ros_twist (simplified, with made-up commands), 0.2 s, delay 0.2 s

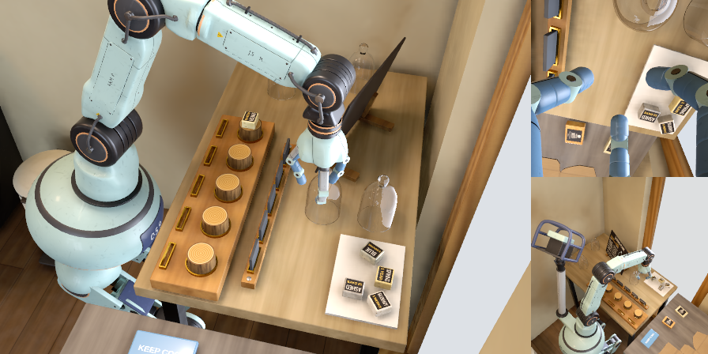R 446 -70 167, -1 1 -100, 97 -24 -1, 51, tips 0 -34 147, 29 17 147, -29 17 146. Base. Camera 524 -864 1013, -16 67 -72, 97 23 0

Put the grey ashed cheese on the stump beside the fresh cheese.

twist: {linear: {x: 0.127, y: -0.153, z: -0.012}, angular: {x: 0.00, y: 0.02, z: 0.18}}
gripper: {position: 0.052}
thumb: {thumb_x: 0.000, thumb_y: 0.000, thumb_z: 0.000}
index: {index_x: 0.000, index_y: 0.000, index_z: 0.000}
middle: {middle_x: 0.000, middle_y: 0.000, middle_z: 0.000}
cmd_vel: {linear: {x: 0.000, y: 0.000}, angular: {z: 0.00}}
